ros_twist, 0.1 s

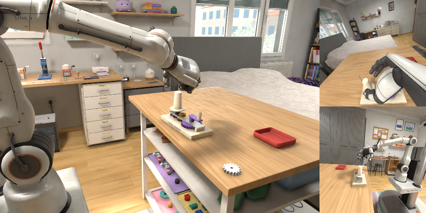R 608 114 198, 20 72 -67, 96 -27 0, 56, tips 21 28 177, 34 105 179, 9 105 178, -14 57 94, -31 56 85. Base. Camera 119 -628 393, 46 83 -32, 88 -48 0

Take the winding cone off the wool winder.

twist: {linear: {x: 0.000, y: 0.000, z: 0.000}, angular: {x: 0.00, y: 0.00, z: 0.00}}
gripper: {position: 0.056}
thumb: {thumb_x: 0.000, thumb_y: 0.000, thumb_z: 0.000}
index: {index_x: 0.000, index_y: 0.000, index_z: 0.000}
middle: {middle_x: 0.000, middle_y: 0.000, middle_z: 0.000}
ring: {ring_x: 0.000, ring_y: 0.000, ring_z: 0.000}
little: {little_x: 0.000, little_y: 0.000, little_z: 0.000}
cmd_vel: {linear: {x: 0.097, y: -0.038}, angular: {z: -0.01}}
